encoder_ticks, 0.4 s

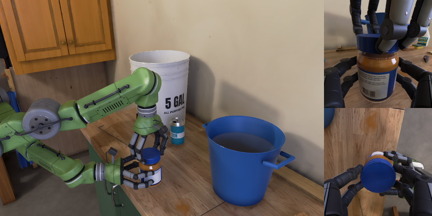R joints 19 9 87 15 122 144 -85, 541 -362 154, -1 0 -100, -99 -15 1, 57, tips 20 -36 146, 18 37 146, -18 37 146, -18 -36 146. L joints -63 27 11 46 76 44 -6, 536 -361 91, 90 -42 -7, -42 -91 0, 69, tips 18 42 146, 18 -43 146, -18 -43 146, -18 41 144. Torso joints 730. Camera 211 -991 634, 48 78 -40, 84 -54 -3
2268,2147,3040,2219,3441,3691,1075,57,20,-36,146,18,37,146,-18,37,146,-18,-36,146,1328,2351,2169,2571,2918,2553,1983,69,18,42,146,18,-43,146,-18,-43,146,-18,41,144,730

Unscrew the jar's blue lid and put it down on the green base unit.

2271,2146,3042,2224,3444,3694,550,43,18,-10,138,20,-1,134,-16,-1,134,-16,1,134,1327,2346,2176,2575,2929,2551,1973,54,18,14,140,18,-4,136,-18,-5,137,-18,3,132,729
